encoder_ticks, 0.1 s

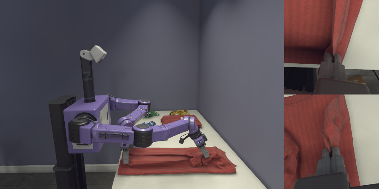R joints 86 10 88 55 -92 -84 73, 712 -73 885, 46 -10 -88, -1 -99 11, 5. L joints 84 10 84 122 -75 -93 141, 255 -90 863, 0 -19 -98, 0 -98 19, 3. Torso joints 706. Base. Camera 394 -1051 1456, -4 98 -21, 100 3 -3
3022,2161,3049,2670,997,1092,2882,5,3000,2161,3007,3439,1192,991,3654,3,706,0,0,2048

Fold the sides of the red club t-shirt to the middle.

3001,2059,2982,2600,914,1120,2941,3,2906,2331,2999,3559,1008,1110,3569,1,706,0,0,2048
